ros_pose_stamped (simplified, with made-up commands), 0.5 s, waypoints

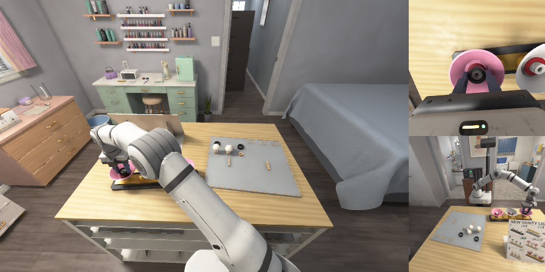R 462 562 920, 0 0 -100, 8 -100 0, 41. Base. Camera 9 153 1514, 78 2 -63, 3 -100 0
pose: {position: {x: 0.4625, y: 0.5621, z: 0.9205}, orientation: {x: 0.999, y: 0.041, z: 0.000, w: 0.002}}
gripper: {position: 0.0405}
base: {forward: 0.0000, left: 0.0000, turn_left: 0.000}

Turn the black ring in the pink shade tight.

pose: {position: {x: 0.4627, y: 0.5623, z: 0.9201}, orientation: {x: 0.866, y: -0.500, z: 0.000, w: 0.004}}
gripper: {position: 0.0372}
